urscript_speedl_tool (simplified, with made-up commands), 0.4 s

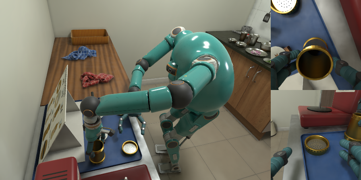R 27 681 581, -2 29 -96, -99 -13 -1, 91, tips 0 -55 145, 12 53 147, -12 53 147. L -124 647 454, 1 100 1, -24 2 -97, 55, tips 0 35 145, 12 -37 146, -12 -37 146. Camera 737, 4 59 80, 100 -7 0

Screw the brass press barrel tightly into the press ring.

right: speedl(in_tool([0.000, 0.000, 0.000, 0.00, 0.00, 0.00]), a=5)
right: rq_move(69)
right: set_thumb([0.000, 0.000, 0.000])
right: set_index([0.000, 0.000, 0.000])
right: set_middle([0.000, 0.000, 0.000])
left: speedl(in_tool([0.090, -0.060, -0.073, -0.02, 0.00, -1.08]), a=5)
left: rq_move(174)
left: set_thumb([0.000, 0.000, 0.000])
left: set_index([0.000, 0.000, 0.000])
left: set_middle([0.000, 0.000, 0.000])
